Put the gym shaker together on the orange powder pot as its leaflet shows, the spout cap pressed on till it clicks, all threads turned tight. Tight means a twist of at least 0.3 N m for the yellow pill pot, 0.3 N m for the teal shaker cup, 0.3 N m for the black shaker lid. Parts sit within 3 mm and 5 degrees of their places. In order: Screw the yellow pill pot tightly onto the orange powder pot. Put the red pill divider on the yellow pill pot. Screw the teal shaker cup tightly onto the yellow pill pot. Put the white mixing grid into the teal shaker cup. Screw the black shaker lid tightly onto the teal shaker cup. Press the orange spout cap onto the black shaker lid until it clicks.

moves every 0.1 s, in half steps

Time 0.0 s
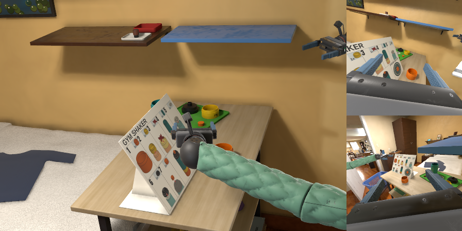C524 R633635678409507460460489591110e779660622 L506655571501507600600505498110e607657442

R503498499 L503496499
R498502487501498496500 L508492501496498499500
R491510470505496491500 L516488501489496496500
R482518446507494485500 L527480502479490493500
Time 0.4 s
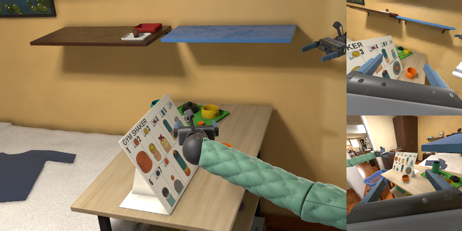C524 R632637674410512459457489590110e780659623 L508654571500513599600503500110e606655439

R473526426509490478500 L535474503471486491500
R467530412512488475500e504486545 L542468505466482489500
R465532407513486473500e495490549 L547464504464480488500e456434434
R464536402513486473500e485494554 L551460506461476490500e467452458
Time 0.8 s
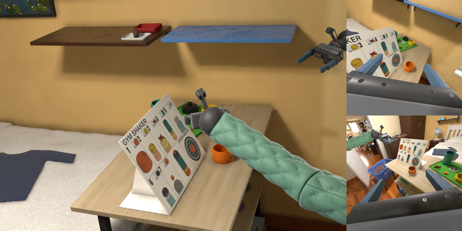C524 R624644656417531453448491585110e782656630 L516648573488536592599497514110e600644424

R465536401512484470500e472496562 L553460506461472490500e490492497
R468536404511482472500e460504561 L550462508465470491500e511528533
R475528421510484476500e454506551 L541466505473474493500e521546553
R479522434507488479500 L532472504478478497500e543572583
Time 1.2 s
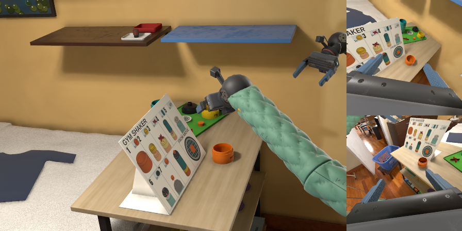C524 R617651638430549447438496578110e776656640 L525641574474557578594497533110e601646427

R482518444505490483500 L527476502482482498500e560588609
R485516453504490487500 L523482501484484497500e562582614
R490510465503492490500 L517486499490488499500e545556588
Le521526547
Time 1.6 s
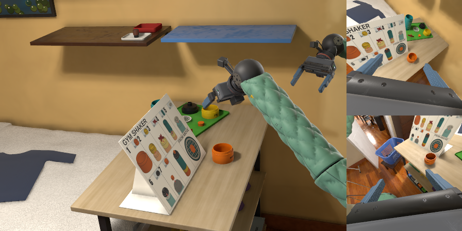C524 R614655630438556445433500575110e769658645 L529637574467564570590500543110e613661446

L503500497498498499500
hold
hold
hold
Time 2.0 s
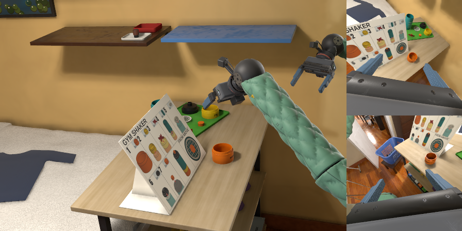C524 R614655630438556445433500574110e769658646 L529638574467564569590500543110e614662447

hold
R503496497 L503496499
hold
L503496497
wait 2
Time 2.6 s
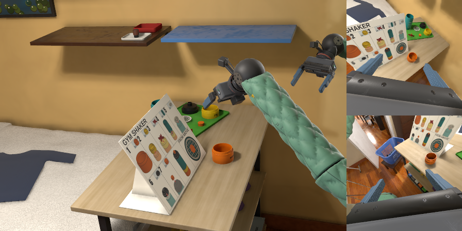C524 R614654630438556445433500574110e769658646 L529637574467564569590500543110e614662447

hold
R501496498 B503501495
B509504487
B516507476
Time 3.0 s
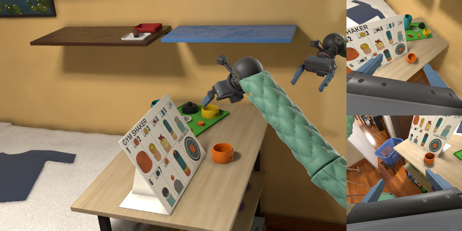C524 R615654632437556446435500576110e769658645 L528637578469564570591500541110e611662449

B522509467
B529512457
B535514450
B540515442
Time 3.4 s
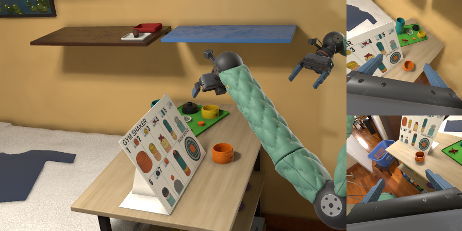C524 R613654643431556455445500584110e768658637 L521638600478564573596500529110e589662461

B543516438
B547518431
B548518430
B549518428
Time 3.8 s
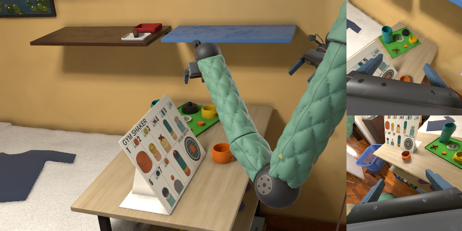C524 R616654660423556469462500593110e767658624 L517637636493564576600500510110e558662485

B550518427
B548518430
B545517434
B543516437
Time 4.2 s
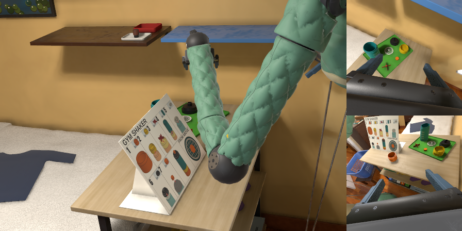C524 R621654676419556485482500598110e763658611 L519638673508564576599500490110e529662517

B539515444
B533513451
B527511460
B522509469
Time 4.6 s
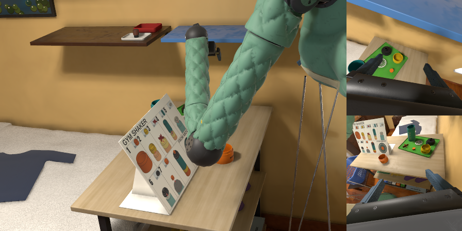C524 R627654687417556496495500600110e758658602 L525638696518564574597500477110e514663542

B515506478
B507503488
hold
hold
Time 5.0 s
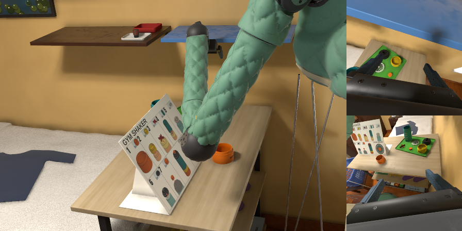C524 R628654689417556498498500600110e756658600 L528637701520564574597500474110e509663550

hold
hold
hold
R488508479501494498500
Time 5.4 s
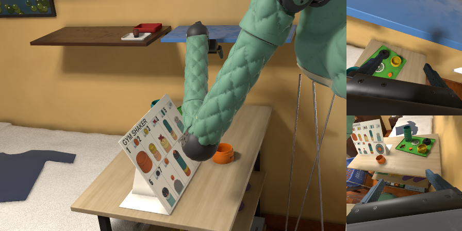C524 R628654689417556498498500600110e756658600 L527637702520564574597500474110e510662551

R474518456499486496500
R458530434498476493500
R443540423499470491500
R429548421498466493500
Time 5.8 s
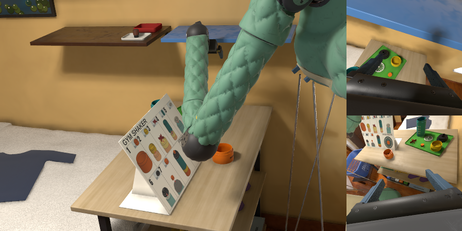C524 R618662676422560483480501598110e755659604 L528637701520564574597500474110e510662550

R415552423495462494500
R408552433495462496500e427536557
R404554440494462498500e413540556
R401552448493462502500
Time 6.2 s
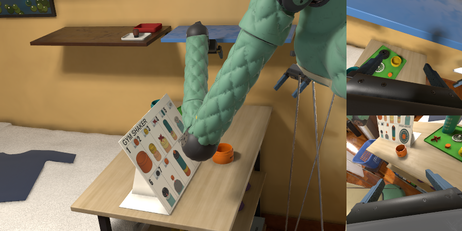C524 R599673663430560461455505589110e742665614 L527638702520564574597500474110e510662551

R399552455492462504500
R395552462492462506500
R395550467491466508500
R393548468491466510500
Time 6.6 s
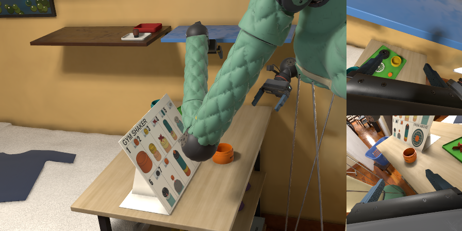C524 R577685655440554441433508574110e722672625 L527638702520564574597500474110e510663550

R396548469490468512500e378522534
R396548471489468513500e373518529
R398548470487470515500
R396548469486472517500
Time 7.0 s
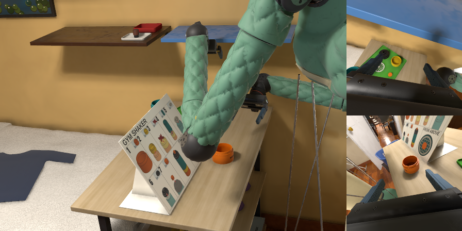C524 R555695650451542424417506556110e697676631 L527638701520564574597500474110e510662550

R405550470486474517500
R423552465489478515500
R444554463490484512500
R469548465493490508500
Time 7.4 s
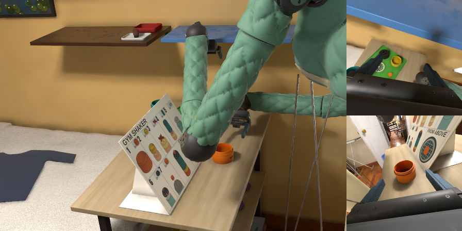C524 R540707643460531414410502543110e676676633 L527638701520564574597500474110e510662550

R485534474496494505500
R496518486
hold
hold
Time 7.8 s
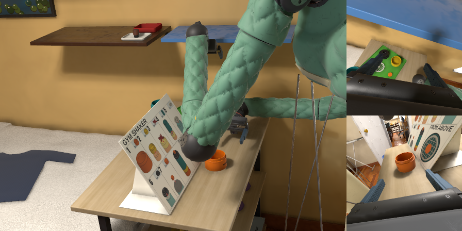C524 R538710640461529413409501541110e672676632 L527637701520564574597500474110e510663550

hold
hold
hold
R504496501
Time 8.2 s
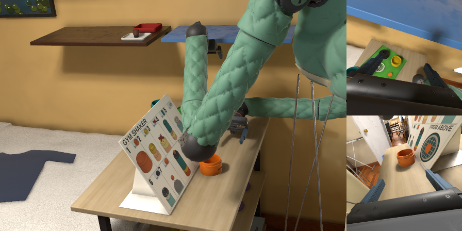C524 R538710640461529413409501541110e672676632 L527638701520564574597500474110e510662550

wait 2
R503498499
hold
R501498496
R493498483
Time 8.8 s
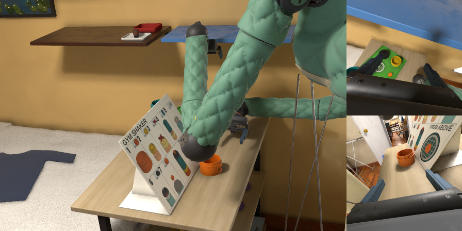C524 R538711640461529413409501542110e672676632 L527638701520564574597500474110e510662550

R482498465
R469498446
R459500430501500503500
R452502420
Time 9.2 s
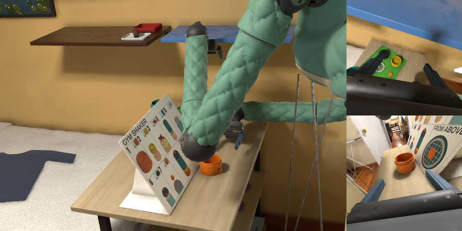C524 R531711628460529413409500541110e668676627 L527637701520564574597500474110e510662550

R453508416
R461516425
R471522434
R476518444
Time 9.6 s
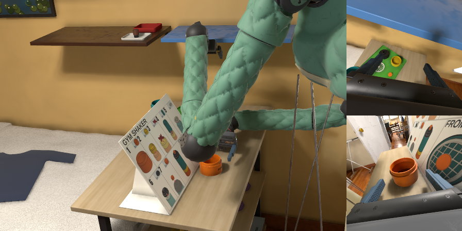C524 R523715613460529413409500541110e662677620 L527637701520564574597500474110e510663550

R479512447
R482504452
R486504460
R493502477
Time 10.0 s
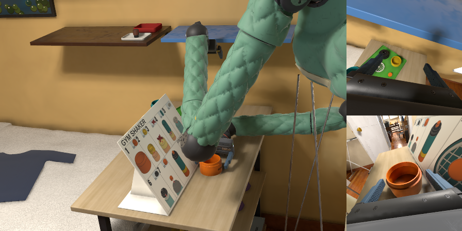C524 R519717605460529413409500541110e659677615 L527637701520564574597500474110e510663551

hold
hold
R502496501500500500460
R502496501500500500460
R502498501500500500460
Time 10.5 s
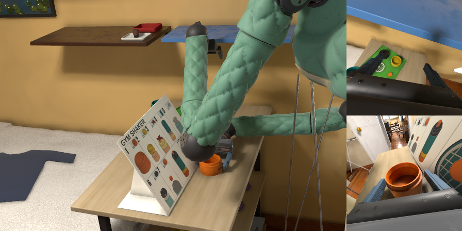C524 R518717604460529413409500541091e659677614 L527638701520564574597500474110e510663551

R503498499500500500460
R503498499500500500460
R503498499500500500490
R503498499500500500490
R503498499500500500490
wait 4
R505478506500502500500 L503516505499502502500e524514510
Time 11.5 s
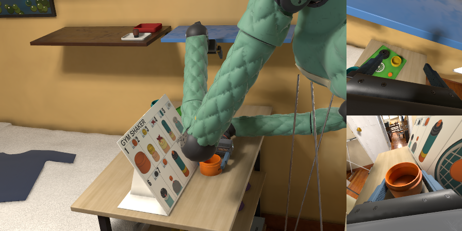C524 R518717604460529413409500541085e659677614 L527638701520564574597500474110e510663551

R509462518500506500500 L500536513499502504500e556528516
R525464548500516500500 L500556519496502505500e583538522
R540480580499526502500 L501564523496504507500e594538528
R553494605497536501500 L501572523496504507500e597536531
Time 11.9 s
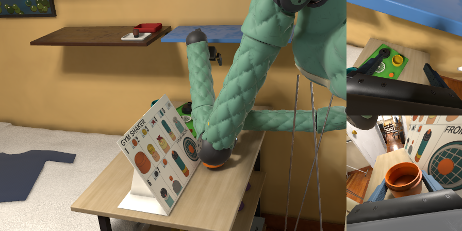C524 R523711614451530418414500551085e667678614 L526648705520566572596502472110e525669554

R556496614498540499500 L499572523493506508500e588530532
R557498619500540500500 L498572520492508512500e548514528
R555498618502540501500 L496574520489510515500e505500518
R556500621500542500500 L494586519485516520500e473490519
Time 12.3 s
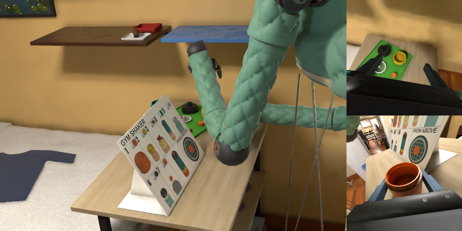C524 R534711638431530434431500573085e681679612 L526664710519572567594508466110e536673558

R556498621500542500500 L495596522479522527500e455482530
R555500612500538500500 L500606532469536536500e436468557
R544500594499532502500 L504606545459548542500e428456593
R533510567499524502500 L508600561452558544500e428440632
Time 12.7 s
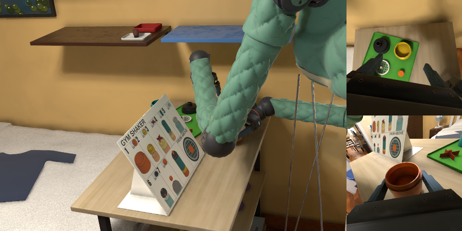C524 R545712660416529455453500588085e691679609 L526685717514587547579519442110e524667568

R519518538500516500500 L510586568449562541500
R508520513 L509564564452560531500
R504518501 L510550554455556523500
R503512499 L505532529466540514500e483440606
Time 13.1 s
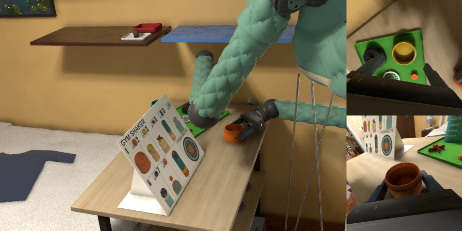C524 R547716666413529461459501591085e692679608 L527702730504599511543508410110e517654598

R503506497 L504518514479528508500e486454571
R501502496 L499508502488514505500
L503502499496506501500
hold
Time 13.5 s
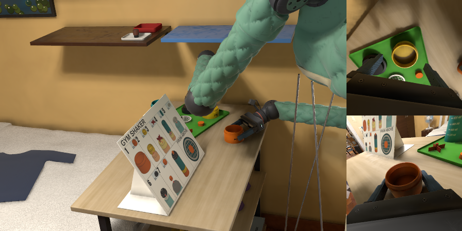C524 R547717666413529461459500591085e692679607 L527705732500600499530499405110e515648606

hold
R501502498500500500500
hold
L502496501
L504496501
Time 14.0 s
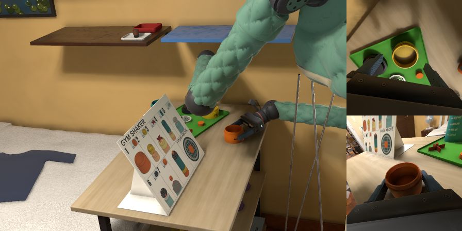C524 R547717666413529461459500591085e691679607 L528705732500600500530500405110e515648606

hold
hold
hold
L501512496
L502528492
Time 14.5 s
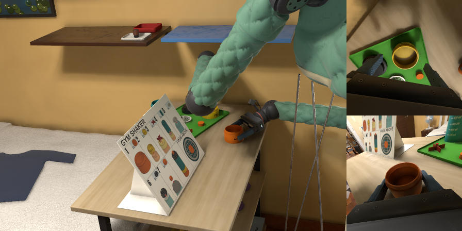C524 R547717666413529461459500591085e691679607 L528707732500600500530500405110e515648606

L502544492
L501548496
L501546496
L501536496
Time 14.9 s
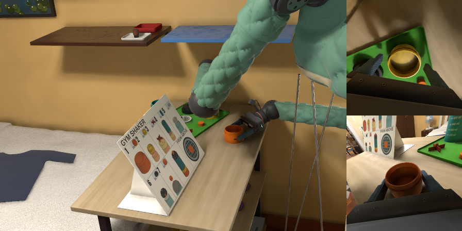C524 R547717666413529461459500591085e691679607 L528716731500600500530500405110e518650606

L501518498
hold
hold
L501496498500500500460
L501496498500500500460
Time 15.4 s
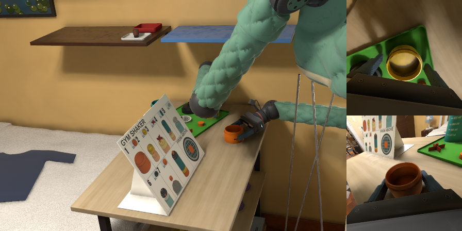C524 R547717666413529461459500591085e691679607 L528718731500600500530500405110e519651606

L501496498500500500460
hold
L501498498502500501460
L503498499502500501490
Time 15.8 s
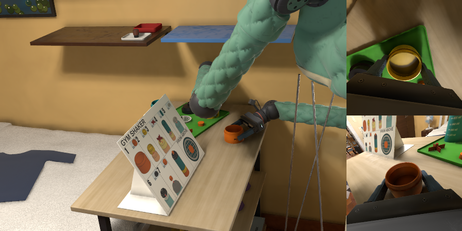C524 R547717666413529461459500591085e691679607 L528718731500600500530500405084e519651606

L503498499500500500490
L501498498500500500490
hold
L501498498
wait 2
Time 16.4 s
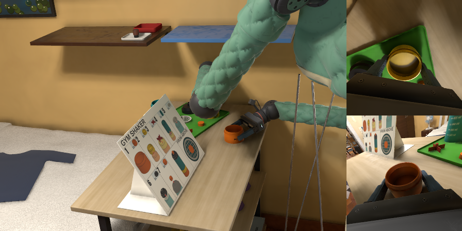C524 R547717666413529461459500591085e691679607 L528718731500600500530500405084e519651605

hold
L501478498e493492510
L502458492e486492504
L509440471e480500483
L520436445e481510460
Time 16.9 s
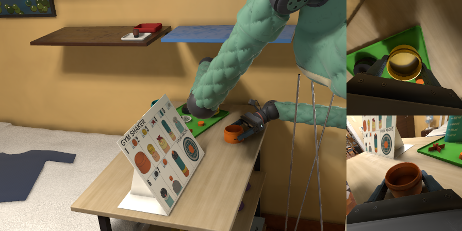C524 R547717666413529461459500591085e691679607 L529711729500600500530500405084e516651603

L528440419e480518439
L534446400e478522426
L537456390e480524418
L538458388e484522419
